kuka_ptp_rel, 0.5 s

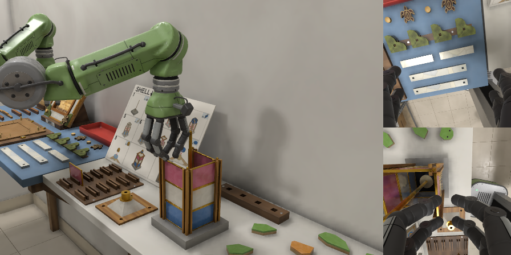R joints 12 -9 83 35 124 143 -80, 515 -288 224, -1 1 -100, -98 -21 0, 12, tips 18 -14 147, 18 14 146, -18 14 147, -18 -14 147. L joints 36 -35 86 67 73 -163 127, 359 401 224, 0 0 -100, 0 -100 0, 126, tips 18 74 147, 18 -74 147, -18 -74 147, -18 74 147. Torso joints 846. Base. Camera 158 -1080 561, 45 84 -30, 88 -47 1

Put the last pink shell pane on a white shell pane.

R: PTP_REL {A1 -11.73, A2 -12.41, A3 4.74, A4 10.60, A5 -4.72, A6 6.03, A7 6.50}
R: GRIP(12.0)
L: PTP_REL {A1 -0.06, A2 -0.39, A3 1.20, A4 -0.70, A5 0.38, A6 -0.43, A7 0.45}
SET_torso({t1 -3.3})
